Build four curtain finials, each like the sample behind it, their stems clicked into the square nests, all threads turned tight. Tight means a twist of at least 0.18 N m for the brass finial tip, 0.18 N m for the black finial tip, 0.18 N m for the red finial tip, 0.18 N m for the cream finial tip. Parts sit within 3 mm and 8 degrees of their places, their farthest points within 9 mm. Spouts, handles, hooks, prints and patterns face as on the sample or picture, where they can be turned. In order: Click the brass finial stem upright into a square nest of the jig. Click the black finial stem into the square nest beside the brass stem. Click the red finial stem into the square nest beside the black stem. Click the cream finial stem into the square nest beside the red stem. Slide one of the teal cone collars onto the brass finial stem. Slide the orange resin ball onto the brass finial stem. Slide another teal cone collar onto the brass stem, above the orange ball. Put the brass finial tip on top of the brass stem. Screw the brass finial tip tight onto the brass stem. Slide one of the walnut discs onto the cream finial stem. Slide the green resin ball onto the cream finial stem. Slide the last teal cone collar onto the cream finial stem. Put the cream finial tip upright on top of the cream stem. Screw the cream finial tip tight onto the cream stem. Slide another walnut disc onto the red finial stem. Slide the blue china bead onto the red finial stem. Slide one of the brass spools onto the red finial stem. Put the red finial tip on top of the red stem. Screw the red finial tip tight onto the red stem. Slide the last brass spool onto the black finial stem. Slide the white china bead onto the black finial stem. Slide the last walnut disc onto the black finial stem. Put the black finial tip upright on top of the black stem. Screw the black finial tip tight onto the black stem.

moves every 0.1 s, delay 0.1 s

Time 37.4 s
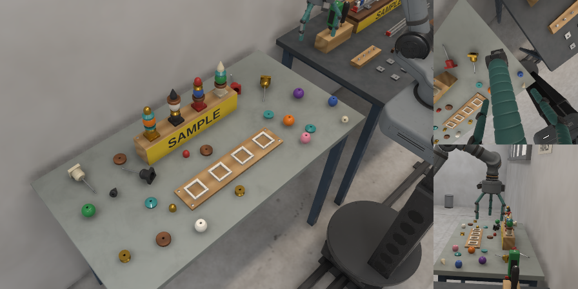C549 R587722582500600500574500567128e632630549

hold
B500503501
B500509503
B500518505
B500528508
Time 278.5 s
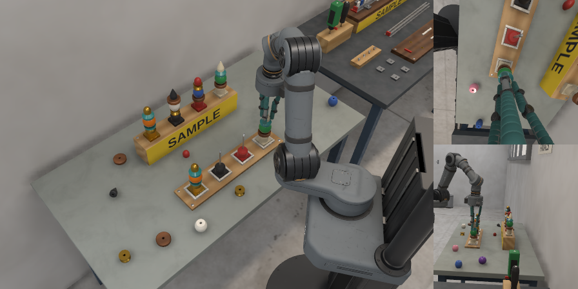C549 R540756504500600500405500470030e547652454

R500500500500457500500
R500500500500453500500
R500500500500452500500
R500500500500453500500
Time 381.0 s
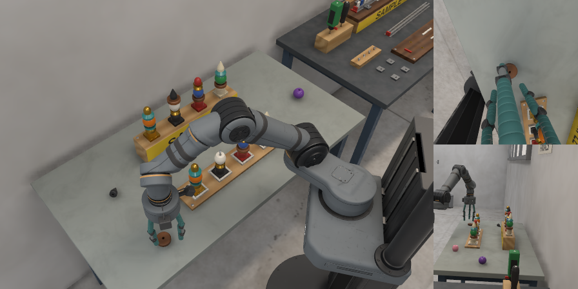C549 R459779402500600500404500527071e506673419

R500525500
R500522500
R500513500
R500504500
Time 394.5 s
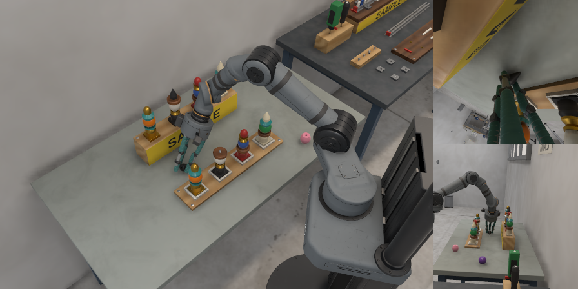C549 R466786472461583461559555559031e532683483

R501500502487500513500
R501500502487500513500
R501500501487500513500
R501500501487500514500
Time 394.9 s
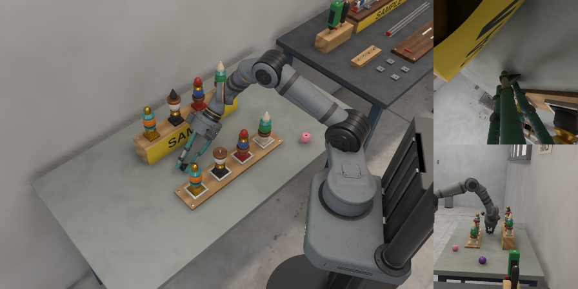C549 R466785473446565446545576546031e538695492

R501499502492500509500
R500497501502500498500
R498497498509500490500
R498497496512500487500
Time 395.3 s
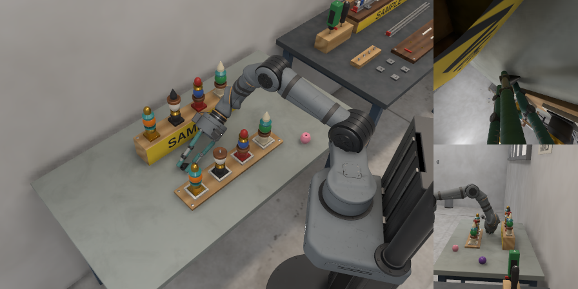C549 R466785473442558442541581542031e538695492

R498498498513500487500
R499499499513500488500
R499500499512500488500
R498500498512500487500
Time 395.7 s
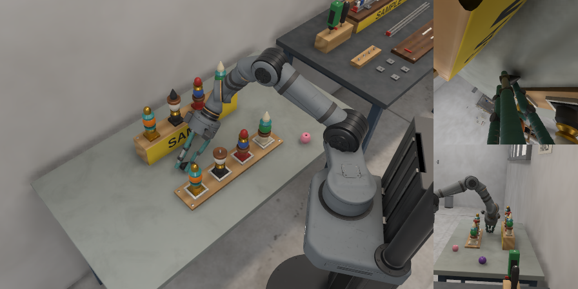C549 R466784472455578455554563555031e533683483

R498500498512500487500
R498501498512500487500
R499502499512500488500
R499502499513500488500
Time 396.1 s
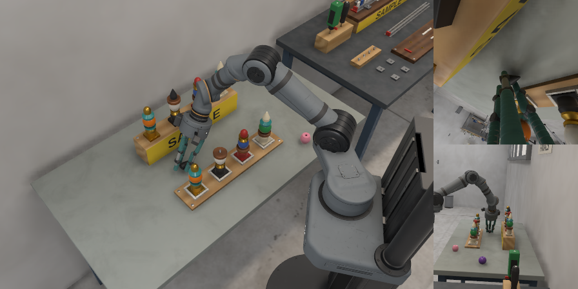C549 R465784472471591471564541564031e524676474

R499503498513500487500
R499504498512500487500
R499504499512500487500
R500504499513500487500
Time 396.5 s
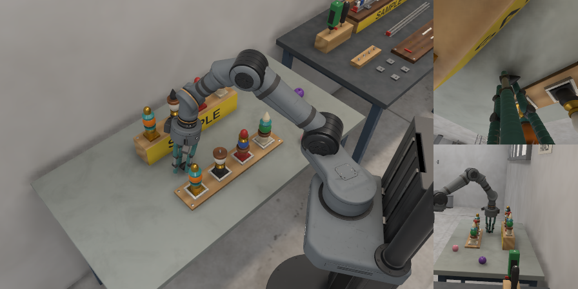C549 R465786471488599488570517570031e514675464

R499505499511500489500
R498505498
R498505498
R499505498
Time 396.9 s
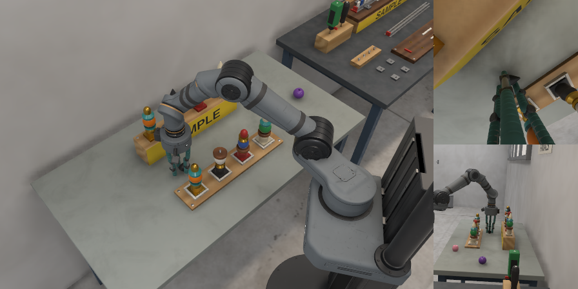C549 R464787470500600500571500571031e508677459

R498506498
R498506498
R499504499
hold
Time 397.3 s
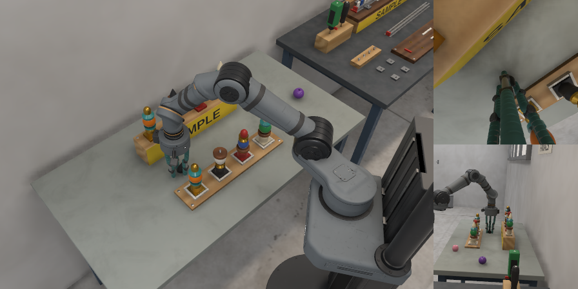C549 R463788469500600500571500571031e507678458

hold
R501502499500499500515
hold
hold
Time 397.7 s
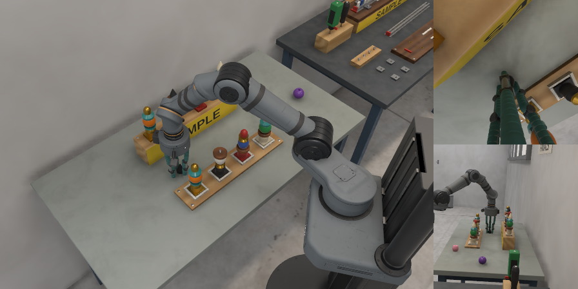C549 R463788469500600500570500571032e507678458

hold
hold
hold
R502501502
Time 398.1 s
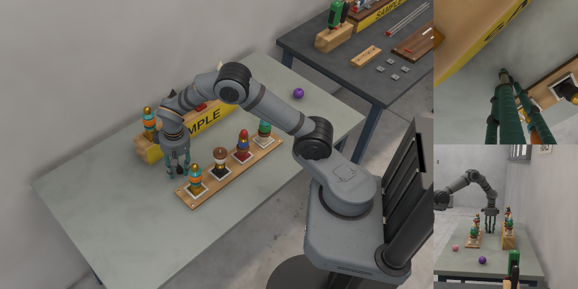C549 R463788469500600500570500571045e507678458

R506498506
R508497507
R505498504
hold
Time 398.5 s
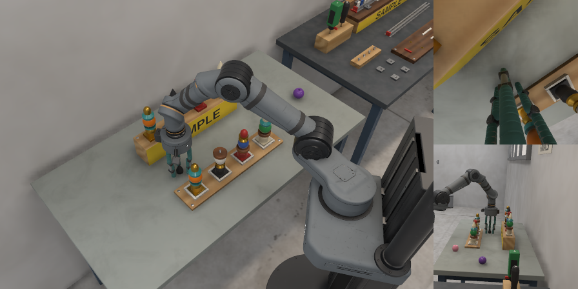C549 R465788471500600500570500571046e509677460

hold
hold
hold
R494500495
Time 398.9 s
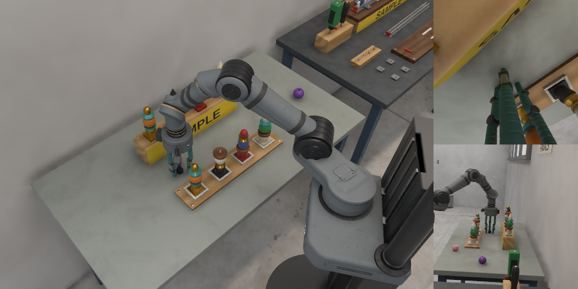C549 R465788471500600500570500571046e509677460

R488501490
R490501492
hold
hold
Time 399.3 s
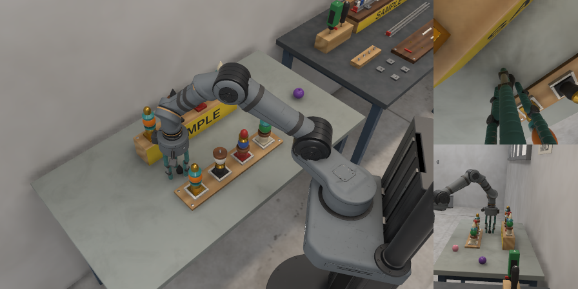C549 R461788468500600500570500571046e506678458

R501500500
R500500499500500500480
R500501500
hold
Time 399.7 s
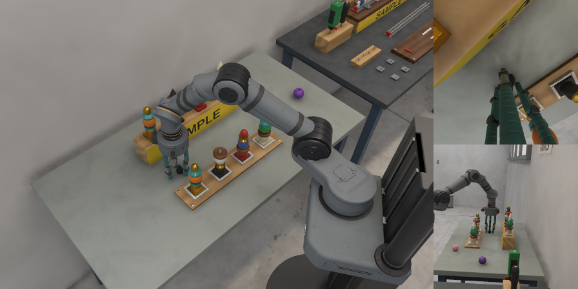C549 R461788468500600500570500571044e506678458

R500501501
hold
hold
hold
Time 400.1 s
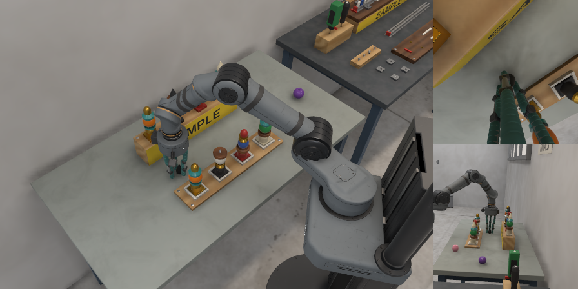C549 R462788469500600500570500571031e506678458

hold
R500498500500499500505
R500492500500493500500
R500485499500486500500
R501482499500482500500
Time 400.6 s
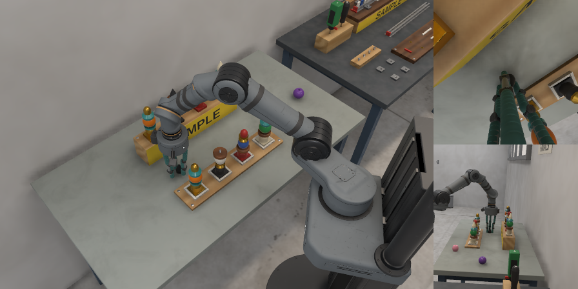C549 R461786469500600500565500576031e508676457

R501482500500481500500
R502483500500482499500
R502484500500482499500
R503484500500482500500
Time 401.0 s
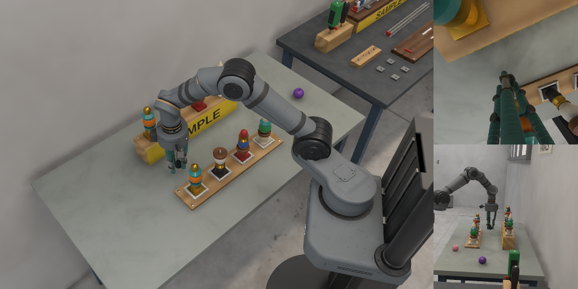C549 R462778469500600500541500591031e510672457

R504485500500482500500
R506485500500482500500
R507485500500482500500
R507485500500482500500
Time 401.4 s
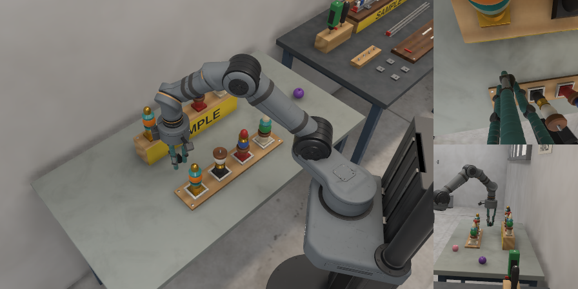C549 R464771469500600500514500599031e515668456

R508486499500483499500
R509487499500482499500
R510487500500482500500
R511488500500482500500
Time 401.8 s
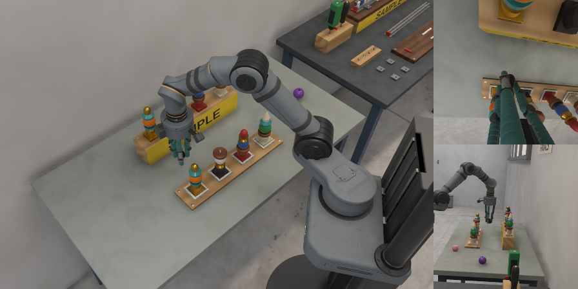C549 R468765468500600500486500599031e520664456

R512488500500482500500
R512488500500482499500
R513489500500482499500
R513490499500483500500
